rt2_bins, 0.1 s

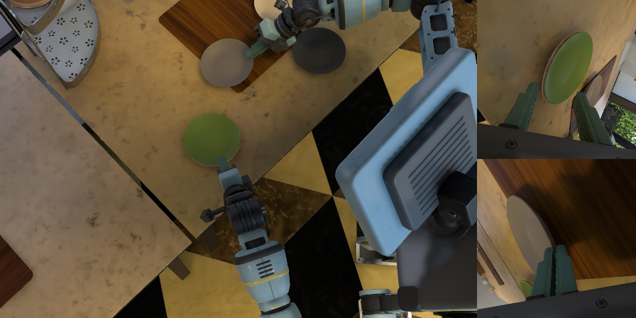R 518 -539 801, 68 22 -70, -67 -20 -72, 2. L 583 -184 833, 27 -73 -63, 25 -58 78, 45. Camera 518 232 2097, 2 -33 -94, -100 -1 -2

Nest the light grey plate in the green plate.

0 131 142 135 130 125 135 255 127 132 140 128 128 128 151
